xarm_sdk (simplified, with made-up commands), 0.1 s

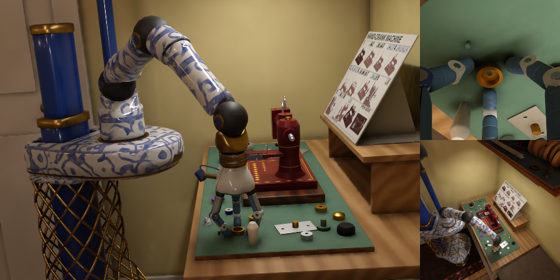R 550 -300 27, 0 1 -100, 61 79 1, 41, tips 0 -29 147, 25 14 147, -25 14 146. Base. Camera 952 -1275 482, -41 88 -23, 91 41 -7
arm.set_servo_cartesian([549.7, -299.7, 26.7, 179.5, -0.5, 142.2])
arm.set_gripper_position(248)
arm.move_thumb(0.0, -28.7, 146.6)
arm.move_index(24.8, 14.4, 146.9)
arm.move_middle(-24.8, 14.4, 146.3)
base.move(0.0, 0.0, 0.0)

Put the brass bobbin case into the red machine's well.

arm.set_servo_cartesian([550.3, -299.6, 25.0, 179.6, -0.4, 142.2])
arm.set_gripper_position(237)
arm.move_thumb(0.0, -26.5, 146.7)
arm.move_index(22.4, 12.7, 146.9)
arm.move_middle(-22.9, 13.3, 146.3)
